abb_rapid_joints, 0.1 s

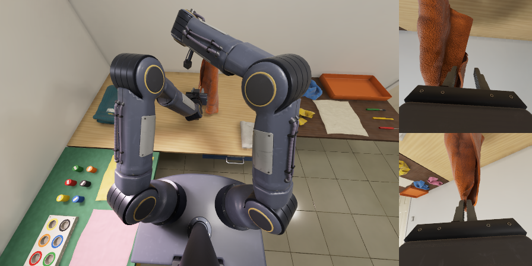R joints -41 48 -6 58 -61 71 78, 647 -14 1208, 68 -37 -64, 48 88 0, 6. L joints -28 52 -10 108 29 -50 -24, 627 41 997, 95 -4 -31, 5 100 0, 40. Torso joints 548. Base. Head 3 60. Camera 40 4 1545, 49 3 -87, 5 -100 0
T_ROB_R: MoveAbsJ [-40.8,47.8,-5.6,57.6,-60.8,70.5,77.6], vmax, fine, tool0;
T_ROB_R: g_MoveTo 5.9;
T_ROB_L: MoveAbsJ [-28.1,52.1,-9.9,107.6,28.7,-50.4,-24.1], vmax, fine, tool0;
T_ROB_L: g_MoveTo 40.3;
Set_torso [548.2];
Set_base [0.0,0.0,0.0];
Set_head [2.9,60.3];

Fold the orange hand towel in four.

T_ROB_R: g_MoveTo 7.5;
T_ROB_L: MoveAbsJ [-28.1,52.0,-9.9,107.6,28.7,-50.3,-24.2], vmax, fine, tool0;
T_ROB_L: g_MoveTo 0.3;
Set_head [3.1,60.3];
